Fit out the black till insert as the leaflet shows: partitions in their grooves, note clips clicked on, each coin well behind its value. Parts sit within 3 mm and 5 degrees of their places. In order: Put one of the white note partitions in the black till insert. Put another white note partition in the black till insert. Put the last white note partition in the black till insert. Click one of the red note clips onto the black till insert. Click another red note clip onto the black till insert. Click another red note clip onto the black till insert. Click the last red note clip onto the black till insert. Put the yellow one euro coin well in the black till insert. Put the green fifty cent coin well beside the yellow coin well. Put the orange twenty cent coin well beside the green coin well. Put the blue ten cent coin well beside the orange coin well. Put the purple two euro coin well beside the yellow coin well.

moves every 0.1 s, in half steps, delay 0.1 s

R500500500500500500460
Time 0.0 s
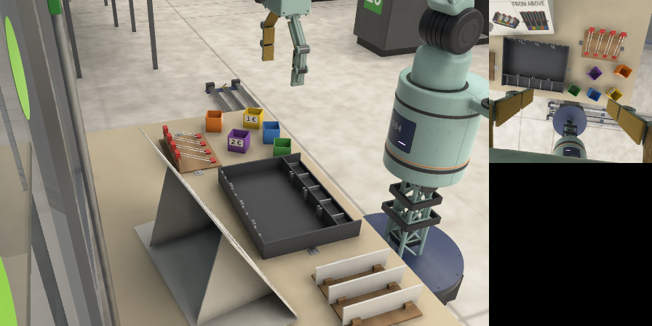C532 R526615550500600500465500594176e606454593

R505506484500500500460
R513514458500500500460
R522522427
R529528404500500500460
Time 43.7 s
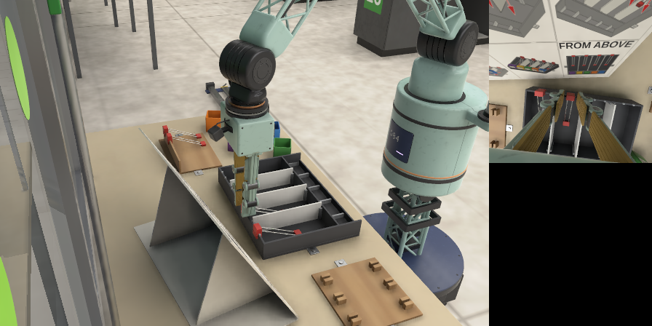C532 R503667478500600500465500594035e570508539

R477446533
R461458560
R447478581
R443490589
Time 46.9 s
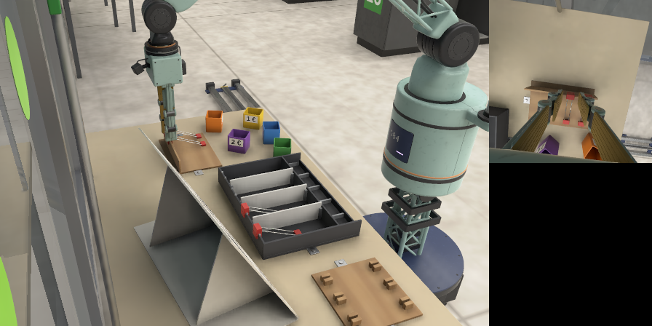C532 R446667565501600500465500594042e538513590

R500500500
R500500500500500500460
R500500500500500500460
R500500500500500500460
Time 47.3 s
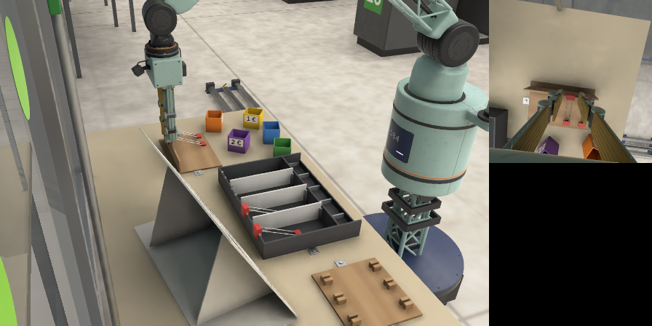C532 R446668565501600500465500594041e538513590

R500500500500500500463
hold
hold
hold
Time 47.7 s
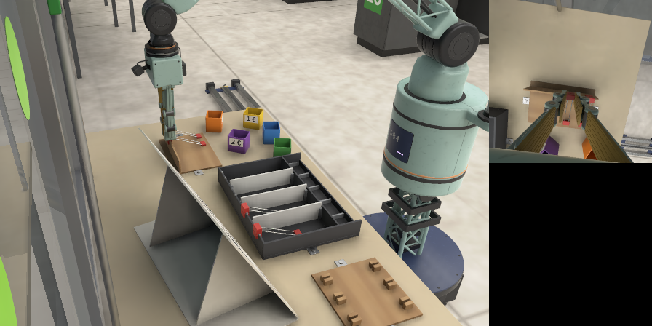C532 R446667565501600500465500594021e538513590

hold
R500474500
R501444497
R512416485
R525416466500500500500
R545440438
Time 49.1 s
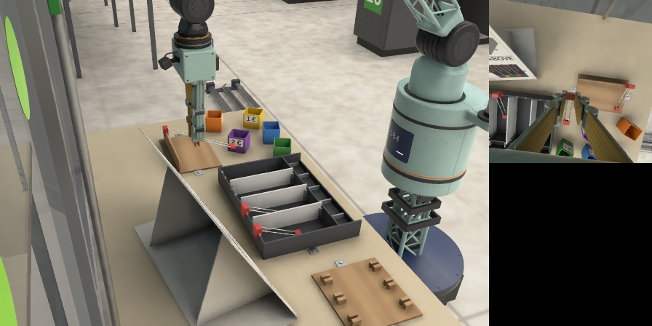C532 R472650530499600501466499594021e559498572

R568500407
R566500408
R565502411
R558518421
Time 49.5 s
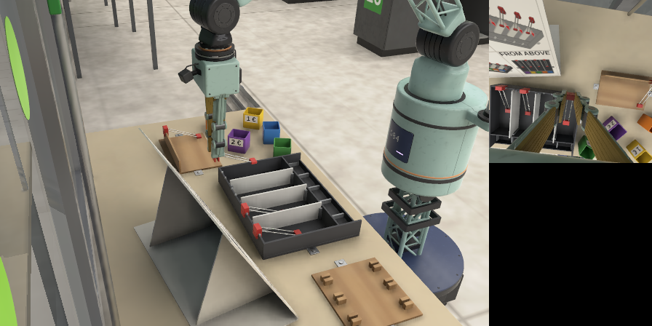C532 R486650511499600501466499594021e567496561

R546536436
R527552461
R512554485
R500536500
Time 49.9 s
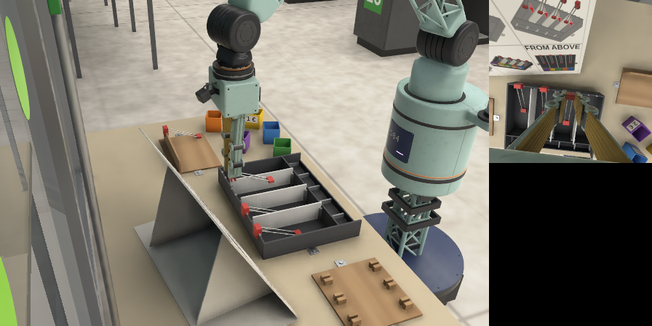C532 R495656497500600502465498594021e570499552

hold
hold
hold
R502512499
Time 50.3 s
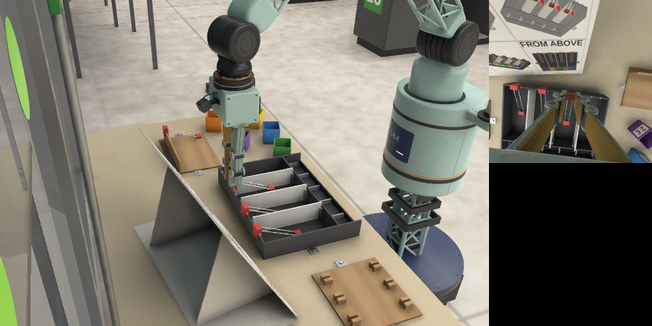C532 R495661497500600500465500594021e568501552

R502520499
R499526498
R500522500
R500524500
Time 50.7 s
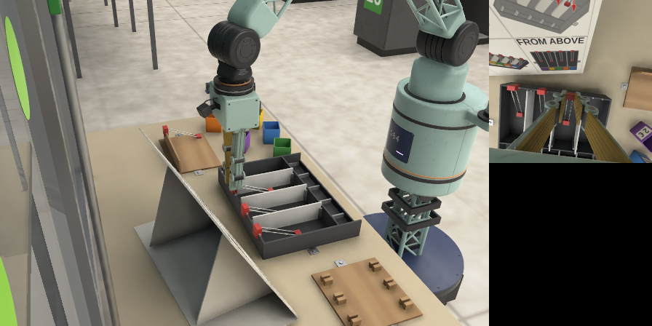C532 R496664497500600500465500594021e567503551

R500524500499500503500
R500522500
R498524501
hold
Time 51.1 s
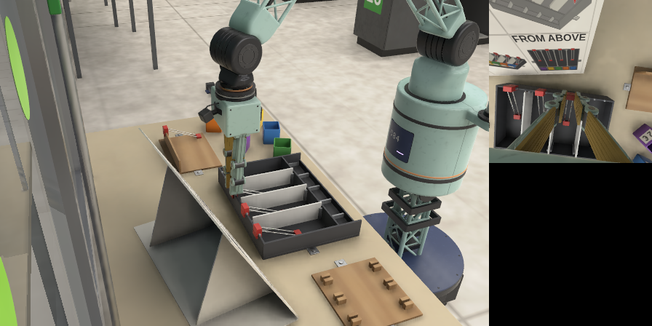C532 R496667497499600500465500594021e566504550

R498522501
R497510499
R497498499
R498494501
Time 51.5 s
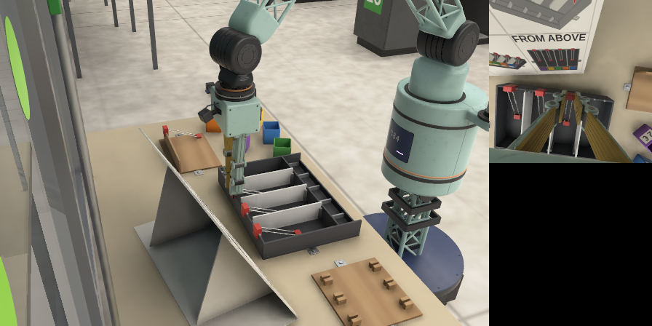C532 R496667497500600500465500594021e566504550

hold
hold
R497500499
R497504499500500500514
R498506501
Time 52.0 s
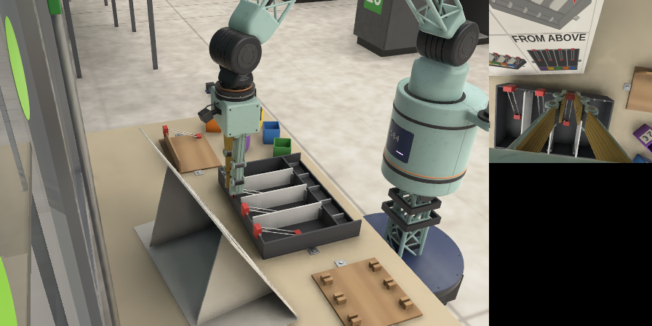C532 R496667497500600500465500594021e566503550

hold
hold
R500494500
R499472503
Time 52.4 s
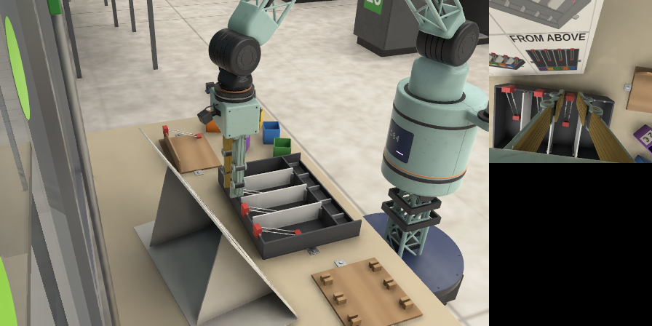C532 R496667497500600500465500594035e566504550

R494452508500500500507
R478444535
R458458563
R444478584
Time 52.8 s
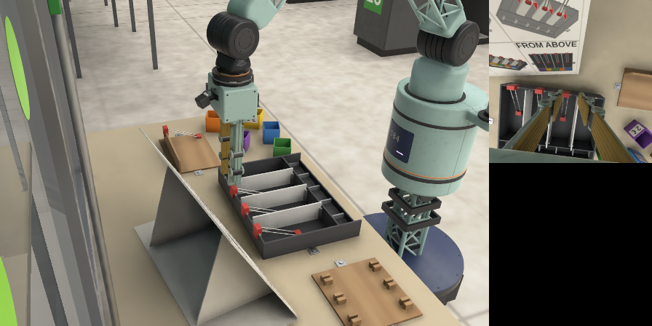C532 R493658501499600500465500594042e568500554

R438492591
R437500593
R437502593
R438500593
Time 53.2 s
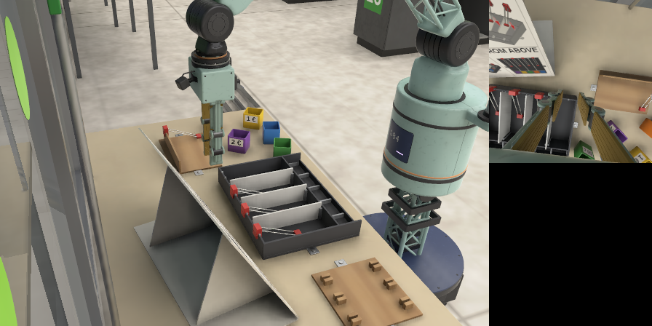C532 R480657520500600499465501594042e562499565

R437502593
R437502593
R437500593
R438500591
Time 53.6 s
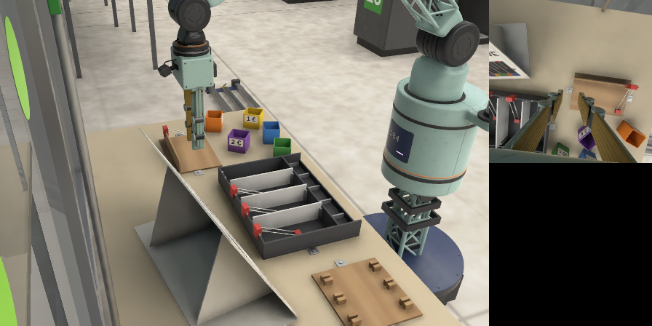C532 R469657537501600499465501594042e554501576

R438502593
R436502591
R437502593503498501500
R436504591
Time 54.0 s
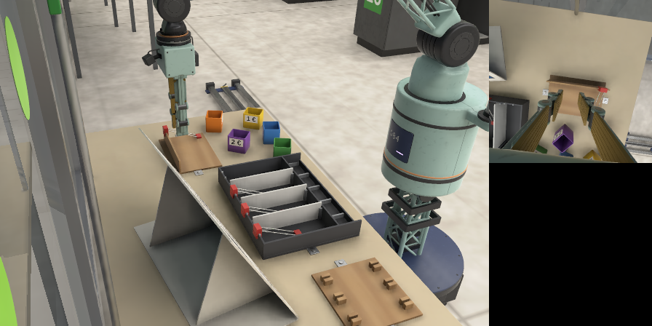C532 R454657559501600499465501594042e547504586

R441508588
R452512571
R465514552
R482512527
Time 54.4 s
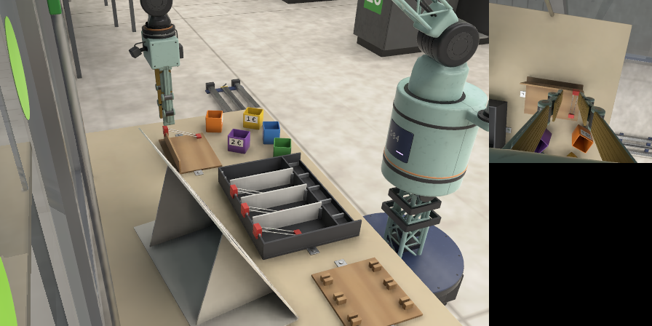C532 R443658575501600499464502593042e540509596

hold
hold
hold
hold
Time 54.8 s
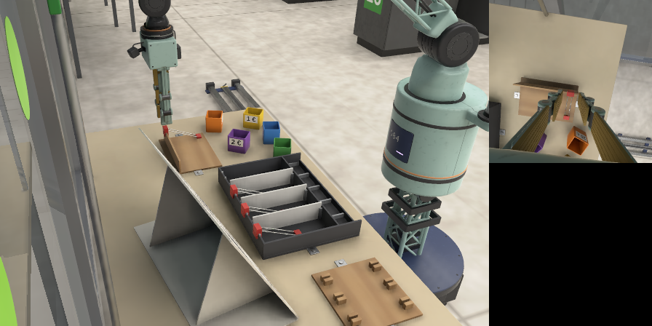C532 R441660577500600500464501593042e538511598

hold
R499516498
R498532501500502500500
R498542501
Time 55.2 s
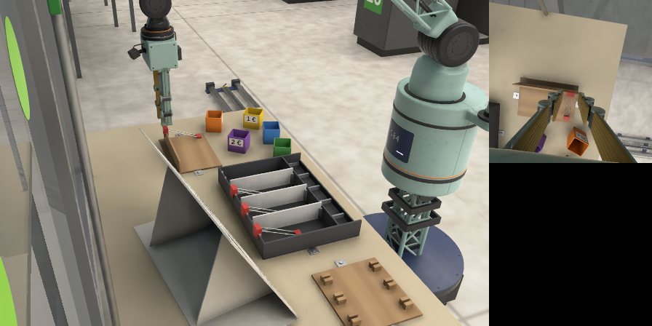C532 R441661577500600500465500594042e538511597

R498536501
R500522500
hold
hold
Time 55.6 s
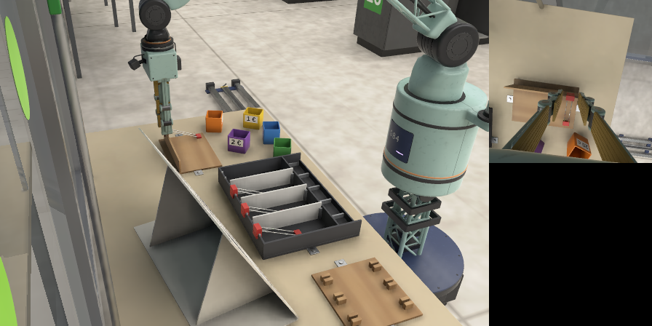C532 R441668577501600500465500594042e535515597

R499498498501500502460
R500500500500500500460
R500498500500500500460
hold
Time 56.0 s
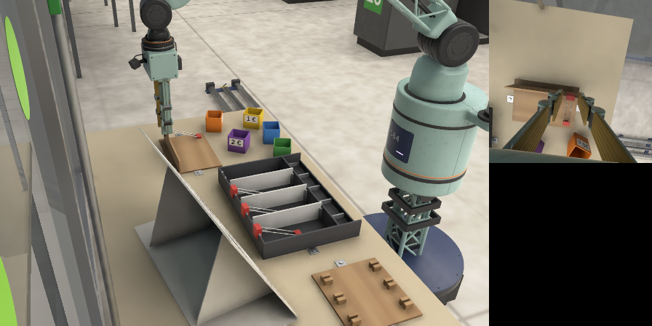C532 R441667577500600500465500594042e535514597

hold
R500500500500500500460
hold
hold
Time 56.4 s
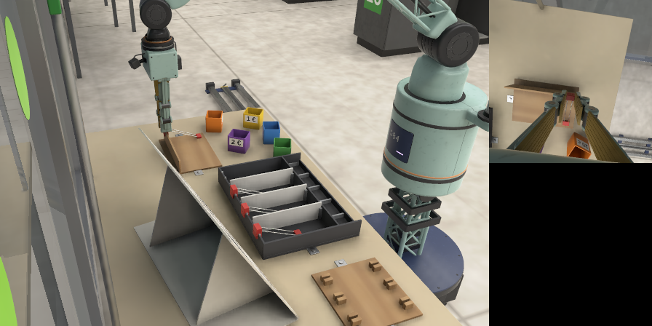C532 R441667577500600500465500594021e535514597

hold
hold
R500476500
R501448497
R511420488
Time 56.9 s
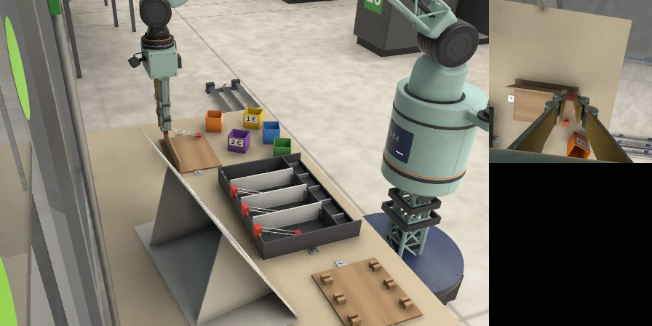C532 R441664577500600500465500594021e536514597

R520418472
R540438449
R556470428
R565496417
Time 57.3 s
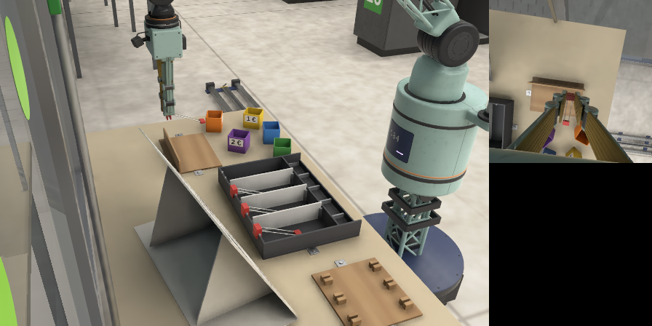C532 R447650570499600500465500594021e544504595

R566498414
R566498414
R566500414
R566500414
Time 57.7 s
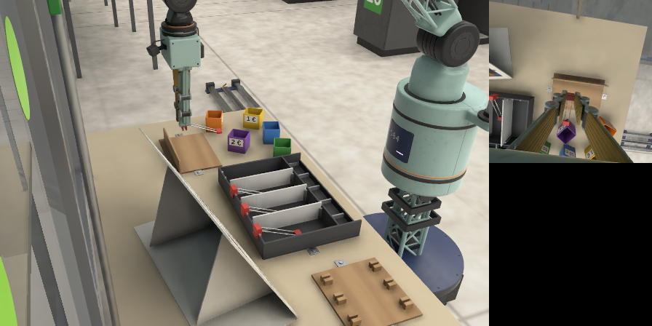C532 R460650552499600501465499594021e552499585

R566500414
R566500414
R566500414
R566498414
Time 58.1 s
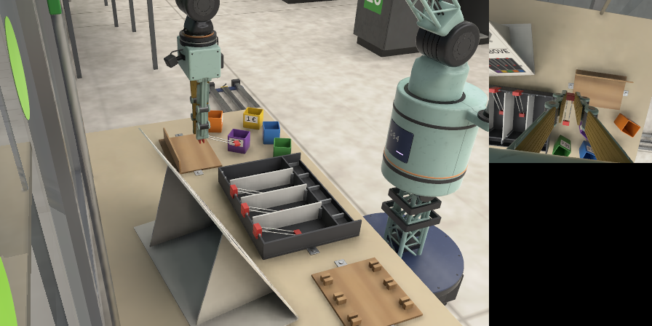C532 R474650534499600501465499594021e560496576

R563504418
R554520429
R543540445
R523554469
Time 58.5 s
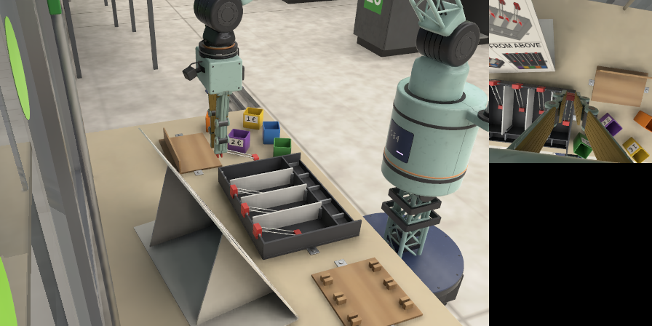C532 R486652518499600501465499594021e567494566

R509550489
R500532500
hold
hold
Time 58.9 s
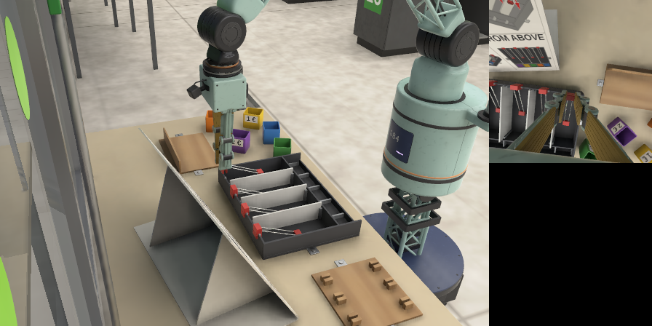C532 R488661516500600500465500594021e564498562

hold
R500512500
R500522500
R500526500
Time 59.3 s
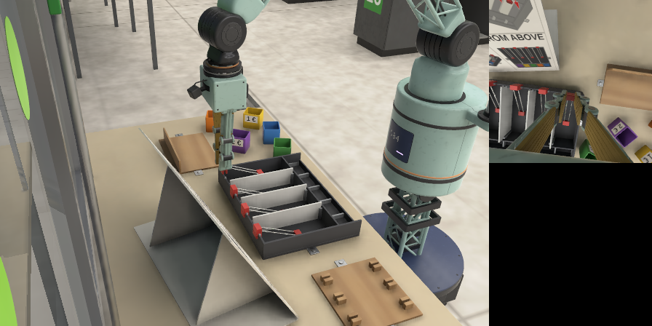C532 R488662516500600500465500594021e564498562

R500522500
R500522500
R500526500
R500522500
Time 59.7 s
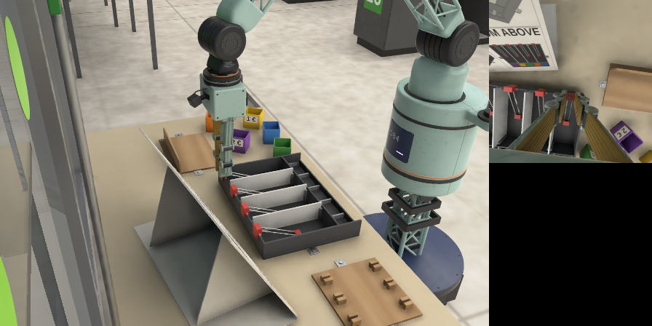C532 R488666516500600500465500594021e562501561

R500524500
hold
R500522500
R500510500
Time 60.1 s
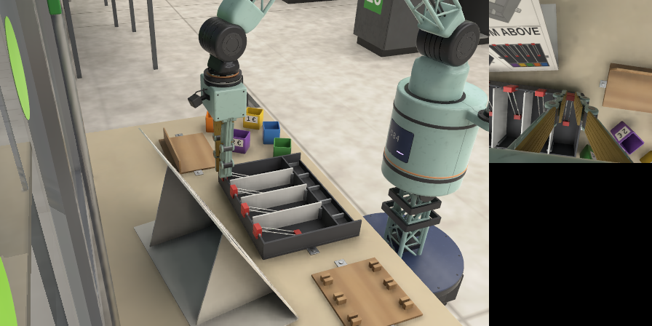C532 R488667516500600500465500594021e562501561

R500498500
R500496500
R500494500
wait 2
R500500500
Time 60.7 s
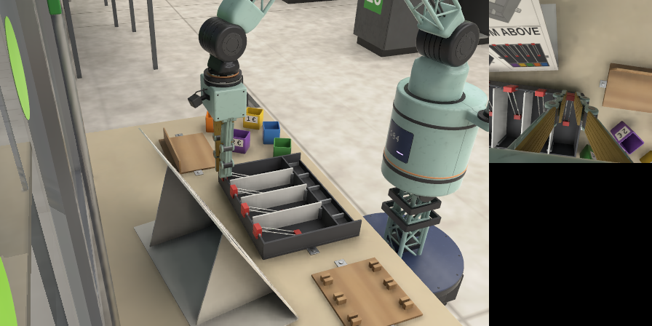C532 R488667516500600500465500594021e562501561

R500504500500500500514
R500506500
hold
hold
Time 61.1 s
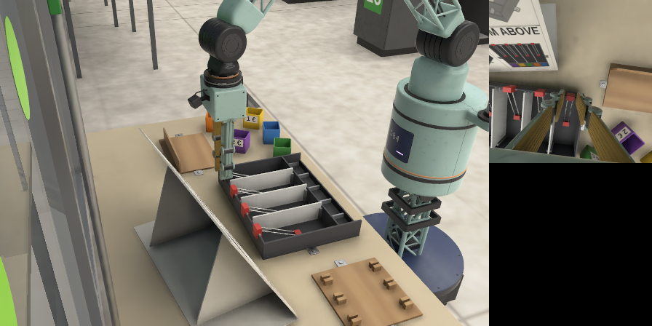C532 R488667516500600500465500594033e562501561

R500496500
R499474504
R502450512500498500489
R508444542500488500500
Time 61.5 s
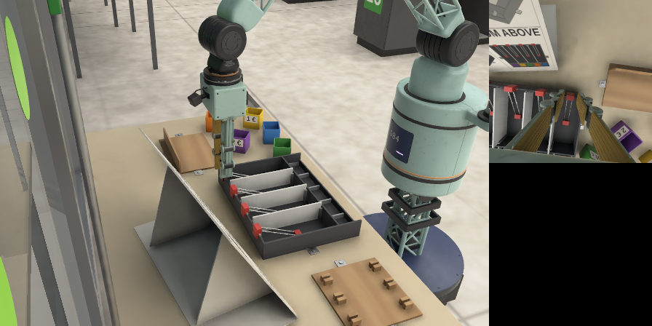C532 R488664516500600500465500594035e562500561

R510458575500478500500
R516480602500470500500
R517492613502468499500
R517502613501468497500
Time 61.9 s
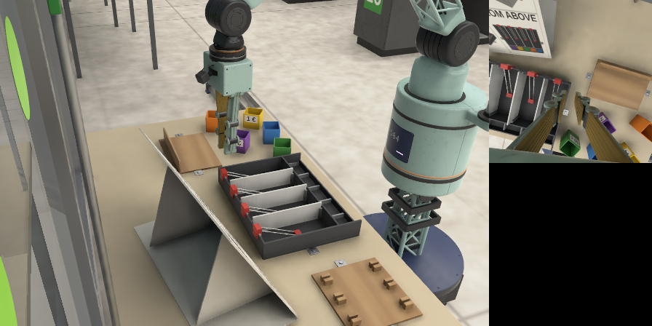C532 R491657532499600499450500587024e567492571

R517504613503468497500
R518502614504468499500
R519502612504468499500
R517502613504468499500
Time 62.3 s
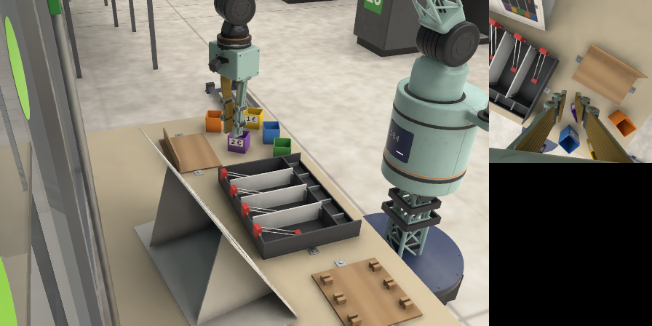C532 R495657556499600499431500573024e569486584

R516502615504470499500
R516502615504470499500
R517500613504468499500
R517500613504468499500
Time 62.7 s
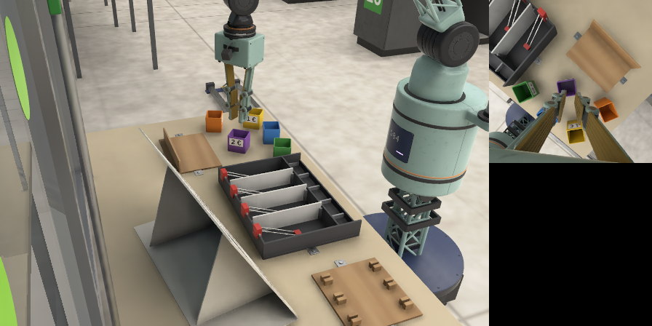C532 R497658576499600498418500558024e570482597

R517502613504468499500
R516506611504468499500
R516508604506468498500
R512512587506480500500
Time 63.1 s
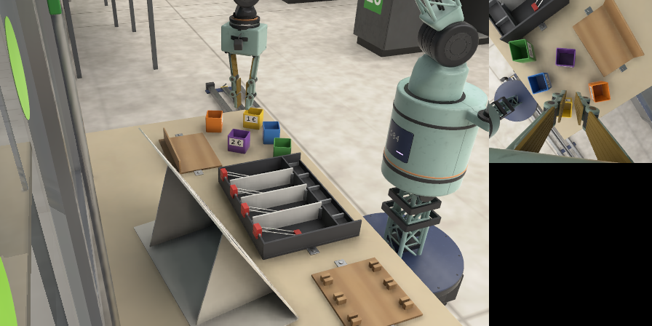C532 R501658599500600498407501537024e572479610

R509516564
R505512534504500499500
R500506513504500499500
R500500500
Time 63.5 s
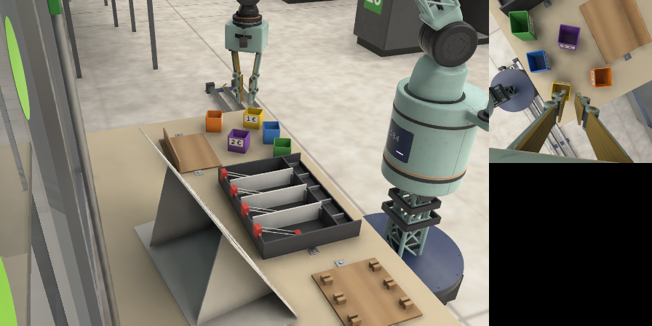C532 R503661613500600499404500528024e571479618

hold
hold
hold
R499522498
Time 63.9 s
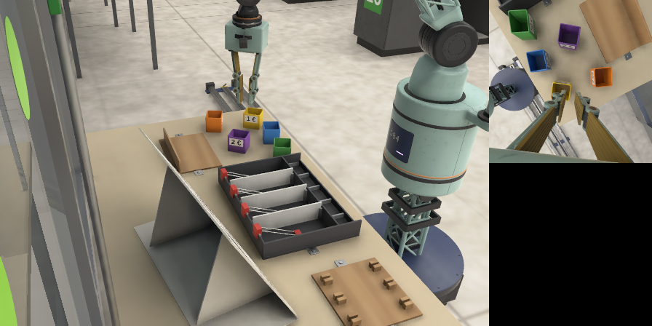C532 R503660613500600500404500528024e571479617

R501544497
R501558496500502500500
R503548497
R501528497
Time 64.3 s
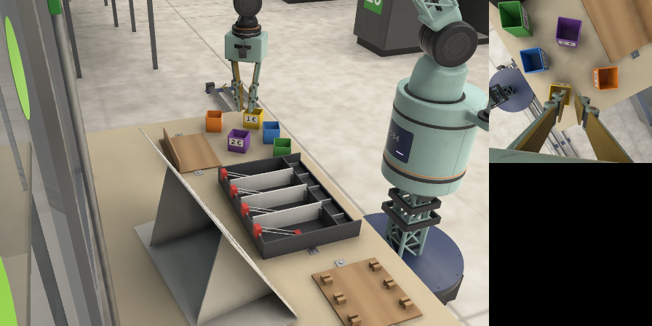C532 R503669613500600500404500529024e565483616

hold
hold
R500500500500500500476
hold
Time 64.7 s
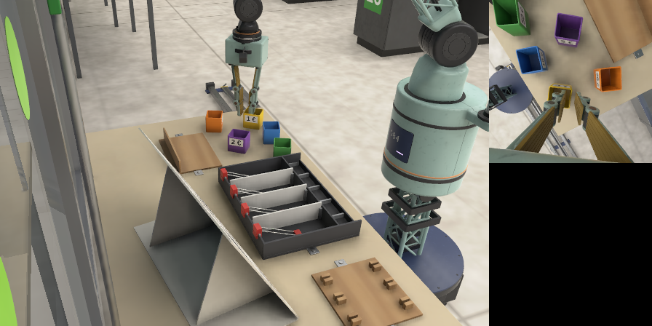C532 R503671612500600500404500529024e563485616

hold
hold
hold
hold
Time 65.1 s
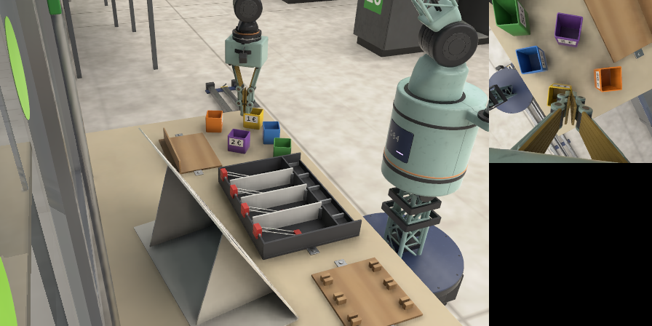C532 R503672612500600500404500529002e563485616

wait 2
R500472500
R501442497
R507412489500502500500
R511408475500504500500
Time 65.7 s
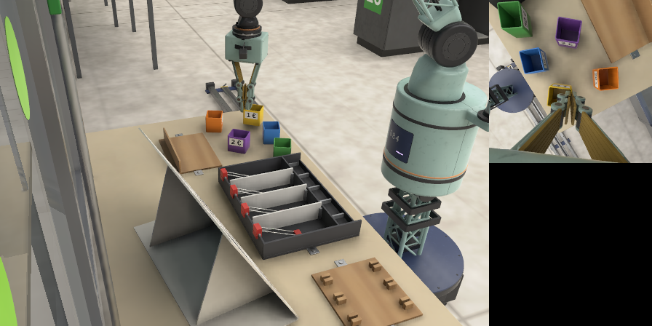C532 R504666612500600500404500529002e567482616

R524432446499512498500
R537464416499520498500
R543492397501524497500
R546496394499524498500
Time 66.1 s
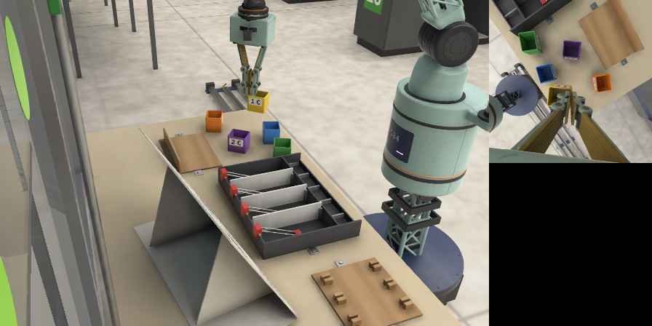C532 R508652602499600500407499537002e580473611

R546500392497524499500
R546502394495524497500
R546502394495524497500
R547502395495524497500
